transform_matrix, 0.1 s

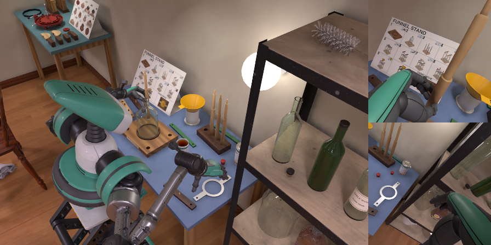R 296 -360 1124, 0 0 -100, 100 -1 0, 96, tips 15 -12 123, 21 106 124, 4 106 125, -13 107 122, -28 104 102. L 538 451 908, 57 -56 -59, -71 -70 -2, 15, tips 14 -32 124, 24 -63 125, 6 -61 125, -10 -43 56, -22 -42 51. Base. Camera -221 -877 2045, 47 59 -66, 79 -62 1
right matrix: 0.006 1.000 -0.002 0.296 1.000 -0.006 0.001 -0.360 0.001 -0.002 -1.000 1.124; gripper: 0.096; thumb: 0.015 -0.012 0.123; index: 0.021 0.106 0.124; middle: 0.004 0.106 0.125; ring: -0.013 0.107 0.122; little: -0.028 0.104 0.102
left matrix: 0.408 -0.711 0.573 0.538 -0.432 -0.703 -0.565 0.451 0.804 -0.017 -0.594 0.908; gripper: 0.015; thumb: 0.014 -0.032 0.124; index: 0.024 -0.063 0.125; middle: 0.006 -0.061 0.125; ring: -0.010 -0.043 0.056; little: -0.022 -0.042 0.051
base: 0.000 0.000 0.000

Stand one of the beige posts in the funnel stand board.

right matrix: 0.006 1.000 -0.002 0.297 1.000 -0.006 0.001 -0.360 0.001 -0.002 -1.000 1.123
left matrix: 0.405 -0.710 0.575 0.538 -0.433 -0.703 -0.563 0.451 0.805 -0.021 -0.593 0.908; gripper: 0.000; thumb: 0.015 -0.050 0.118; index: 0.022 -0.050 0.121; middle: 0.006 -0.053 0.122; ring: -0.011 -0.042 0.056
